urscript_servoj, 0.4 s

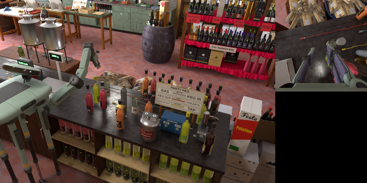R joints 48 121 -67 56 -82 106 26, 820 -144 357, 35 -4 -94, -17 -98 -2, 34. Torso joints 617. Base. Camera -753 -1344 1306, 76 36 -54, 44 -90 3
servoj([0.8349, 2.1145, -1.1643, 0.9748, -1.4365, 1.8529, 0.4548])
rq_move(182)
set_torso([0.617])
set_base([0.000, 0.000, 0.0000])

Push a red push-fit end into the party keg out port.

servoj([0.7653, 2.1222, -1.1998, 0.9364, -1.4528, 1.8616, 0.3915])
set_base([0.000, 0.000, -0.0001])
